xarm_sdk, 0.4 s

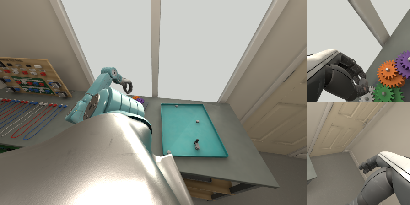R 459 -111 506, 0 0 -100, 100 0 0, 96, tips 15 -12 123, 21 106 124, 4 106 125. L 116 752 114, 1 -1 -100, -71 -70 0, 11, tips 16 -35 124, 24 -62 125, 7 -61 125. Base. Head 71 42. Camera 93 79 577, 24 71 -66, 95 -32 0
right.set_servo_cartesian([459.0, -111.3, 505.7, -179.9, 0.0, 90.0])
right.set_gripper_position(850)
right.move_thumb(15.0, -12.0, 123.1)
right.move_index(21.2, 105.6, 124.3)
right.move_middle(4.0, 106.3, 125.3)
left.set_servo_cartesian([115.6, 751.8, 114.3, 179.9, -0.7, -45.2])
left.set_gripper_position(101)
left.move_thumb(15.6, -34.8, 124.1)
left.move_index(24.3, -61.9, 125.2)
left.move_middle(6.6, -60.6, 124.9)
base.move(0.0, 0.0, 0.0)
head.move(71.2, 41.6)

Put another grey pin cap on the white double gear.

right.set_servo_cartesian([459.2, -111.1, 505.6, -179.9, 0.0, 90.0])
left.set_servo_cartesian([90.3, 765.3, 88.5, 179.7, -0.1, -43.5])
left.set_gripper_position(0)
left.move_thumb(16.6, -45.8, 121.1)
left.move_index(22.8, -54.3, 122.9)
left.move_middle(6.3, -54.8, 122.6)
base.move(0.0, -0.1, 0.0)
